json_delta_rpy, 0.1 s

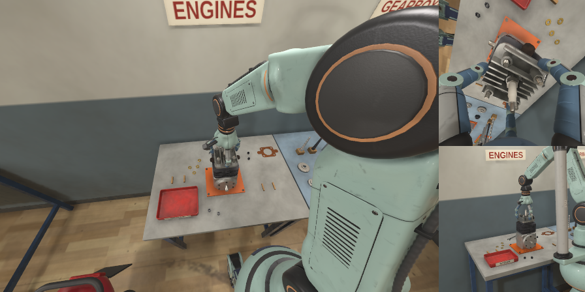R 418 122 237, 0 0 -100, 100 -2 0, 97, tips 0 -52 147, 52 26 147, -53 26 147. Base. Head -8 50. Camera 47 199 744, 64 -9 -77, -14 -99 0

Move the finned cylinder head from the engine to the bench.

{"arm": {"grip": 0.57, "index": {"index_x": -1.1, "index_y": 1.4, "index_z": -0.7}, "middle": {"middle_x": 1.1, "middle_y": 0.7, "middle_z": -1.0}}}
